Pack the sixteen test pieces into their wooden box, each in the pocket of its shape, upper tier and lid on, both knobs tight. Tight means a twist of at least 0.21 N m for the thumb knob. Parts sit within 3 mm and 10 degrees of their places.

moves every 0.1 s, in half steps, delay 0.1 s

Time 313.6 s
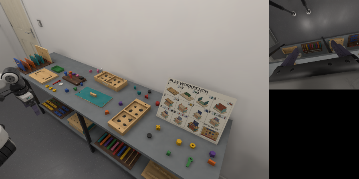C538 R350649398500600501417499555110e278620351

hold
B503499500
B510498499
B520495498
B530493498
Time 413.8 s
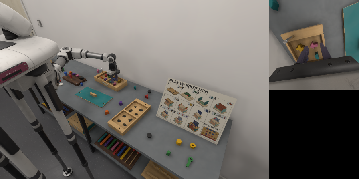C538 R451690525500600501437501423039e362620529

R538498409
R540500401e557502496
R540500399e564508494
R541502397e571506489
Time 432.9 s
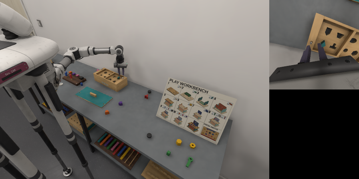C538 R468677532500600500401500513025e378621527

R587500427
R589500426
R589500426
R587504425
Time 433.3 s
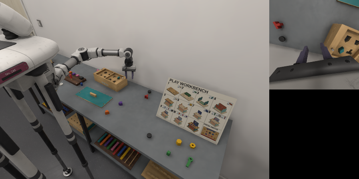C538 R487676516500600500401500513042e397621521

R587510427
R586526429500498498500
R584546431
R573566440
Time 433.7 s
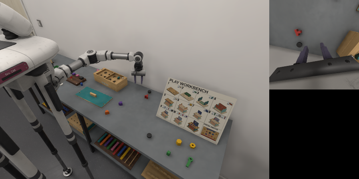C538 R508680498500600500401500512042e421624506

R558578451
R539578469
R520570485
R508554494
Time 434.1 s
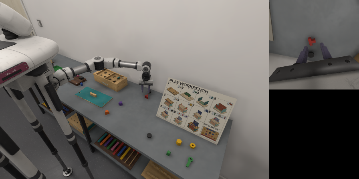C538 R519694489500600500401500512042e429631498

R502538499
R500522500
R500510500
R500504500
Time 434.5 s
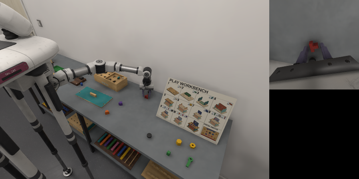C538 R520704488500600500401500512042e430636496

hold
hold
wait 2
R500498500500500500477
hold
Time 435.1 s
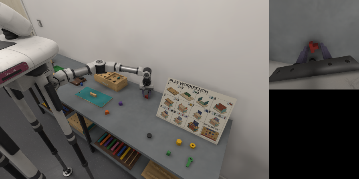C538 R520704488500600500401500512042e430636496

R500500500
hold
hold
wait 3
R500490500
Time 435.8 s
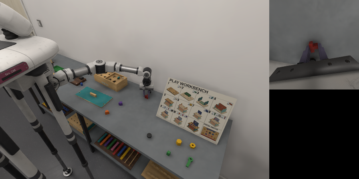C538 R520704488500600500401500512027e430636496

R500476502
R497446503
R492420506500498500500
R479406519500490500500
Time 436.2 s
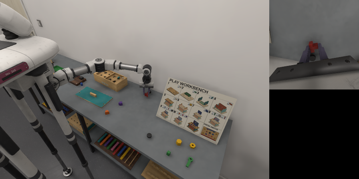C538 R520696488500600500401500512027e430633497

R459404533500482502500
R437416552500476502500
R422434565500470500500
R411462572500466500500
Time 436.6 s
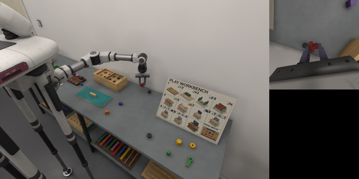C538 R509676497501600501400501497027e421622505

R409482574498464501500
R409494574498464501500
R409498574500464502500
R409500574500466502500
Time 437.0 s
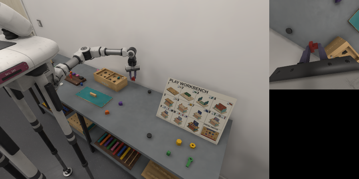C538 R487672515501600500405501467027e396618521

R411500574500466500500
R411500574500464500500
R411500574500464502500e416504520
R411506572500466502500
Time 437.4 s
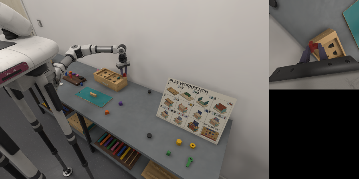C538 R468672531500600500417501444027e377617527

R412512570500466500500
R419520566500468500500
R432526557500474500500
R450526541500482500500
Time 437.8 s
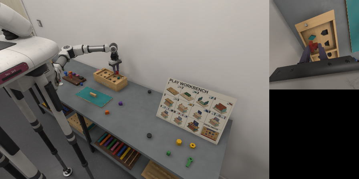C538 R452675544501600500431501427027e364618528

R469522525500488500500
R484514513
R495506503502498500500
R500502500
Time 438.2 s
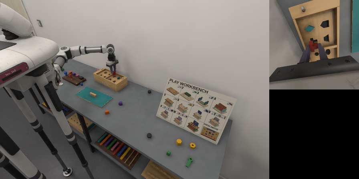C538 R446679549501600500437501423027e357621529

hold
hold
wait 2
R500504500
R500512500
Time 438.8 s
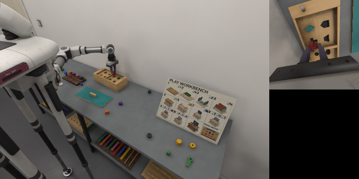C538 R446680549500600501437501422027e357621529

R502520500
R502526500
R500530500
R500530500
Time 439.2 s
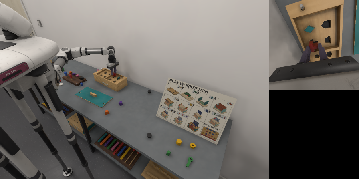C538 R446685549500600501437501422027e358623529

R500524500
R500518500
R500512500
R500506500
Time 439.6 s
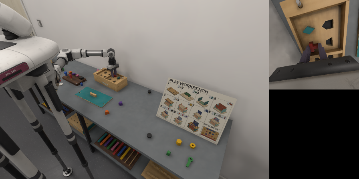C538 R446689549500600501437501422027e358625529

hold
hold
R500506500498500501515
R500506500498500501507
R500506500500500500500
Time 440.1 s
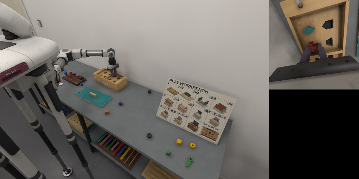C538 R446689549500600500437500422027e358625529

hold
hold
hold
hold
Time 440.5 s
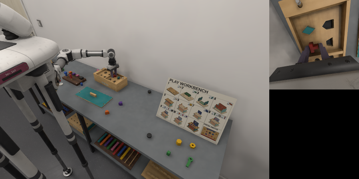C538 R446690549500600500437501422034e358626529

hold
R500490500
R498476500
R491458504500504500500
R481444510500508500500
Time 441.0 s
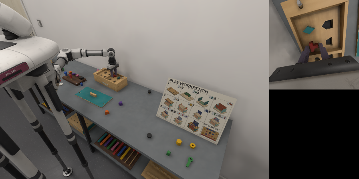C538 R446687549500600501437501422034e358624529

R460448521500514500500
R436464533500520500503
R420482546500526500500
R414496554500532500500
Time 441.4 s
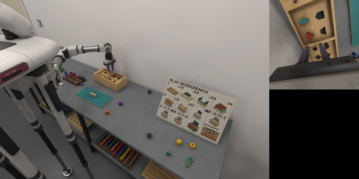C538 R436677555501600501427501431034e347619527

R414500561500534502500
R417500567500534502500
R420500572500534500500
R425502576500534500500
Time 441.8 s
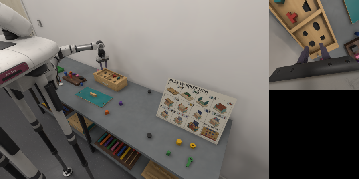C538 R419676567500600500414500449037e338620526

R430506581500534500500
R437512585500534500500
R443532587502532500500
R450552584502532500500
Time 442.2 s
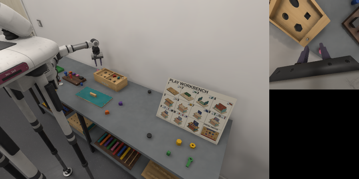C538 R404678584501600500404501472037e335622525

R460570574502526500500
R471578559502520500500
R484574537501514502500
R493564521
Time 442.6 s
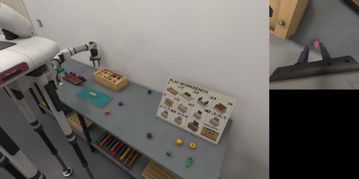C538 R394693601500600500400500493037e342632527

R500550508502502500500
R500536502
R502520500
R500508500
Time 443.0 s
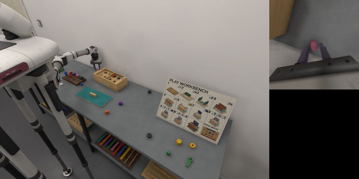C538 R393703603500600500400500495037e344636527

hold
R500502500
hold
hold
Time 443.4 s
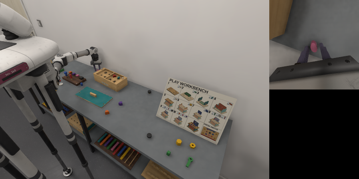C538 R393704603500600500400500495037e344636527

hold
R500500498500500500476
hold
R500500500
hold
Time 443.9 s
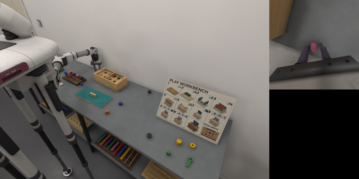C538 R394704603500600500400500495024e344636527

hold
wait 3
R500490500500500500490
R500478500
R500452498
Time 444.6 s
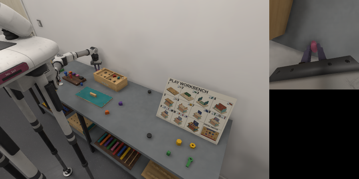C538 R394703603500600500400500495021e343636527

R501426494500498500500
R502412478500492500500
R505414456498484500500
R514428429498474500500
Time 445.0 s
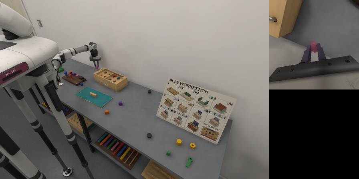C538 R394689601500600501400500492020e340629527

R521448410498466500500
R530472400498460500500e449486481
R538488398498458500500
R548498403498458500500
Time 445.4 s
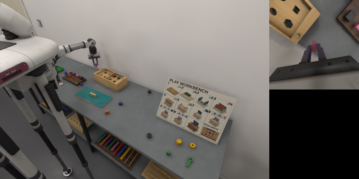C538 R398677583500600501405500469020e329622523

R556500409498458500500
R565502414498458500500
R572506421498460500500
R569510433498466500500
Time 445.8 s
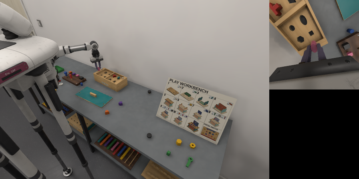C538 R412677561500600501422500438020e330620523

R561512447500470500500
R544510464500478500500
R528508478500488500500
R515506489498494500500
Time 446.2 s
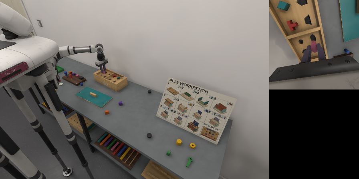C538 R423679551500600501435500424020e336619525

hold
hold
hold
hold
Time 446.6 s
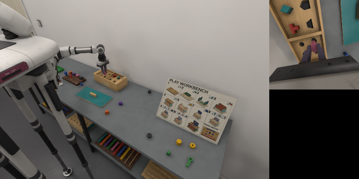C538 R424680550500600500437500423020e337620526

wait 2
R500506500
R500512500502500500500
R500520500
R500526502
R500530502500502498500
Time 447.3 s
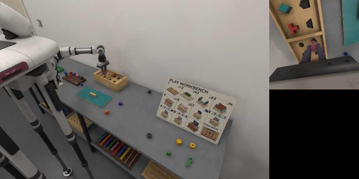C538 R424682550500600501437500423020e337621526

R500530500
R500526498500500500500
R500518500
R500512500
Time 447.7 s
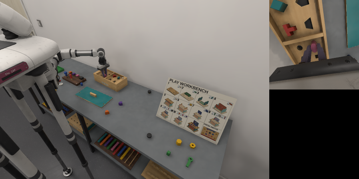C538 R424688550500600501436501423020e337624526

hold
R500502500
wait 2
R500500500500500500514
R500500500500500500508
hold
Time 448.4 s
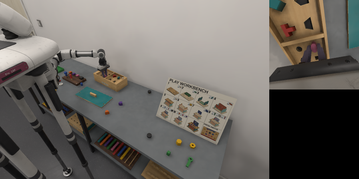C538 R424690550500600501436501423020e337625526

hold
hold
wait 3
R500490500
R500476500
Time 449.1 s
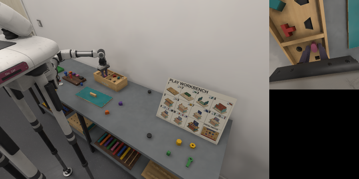C538 R424690550500600501436501423028e337625526

R501462494500498500500
R503458486500496500500
R507468465500490500500
R510486438500484500505
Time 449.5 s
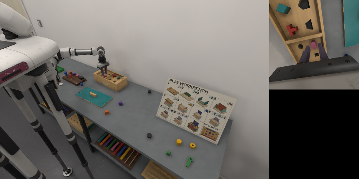C538 R425683549500600501437501422028e337621526

R514496415500478500500
R518498397500472500500e506500501
R520500390498470500500e512498503
R520500390498470500500e524490504
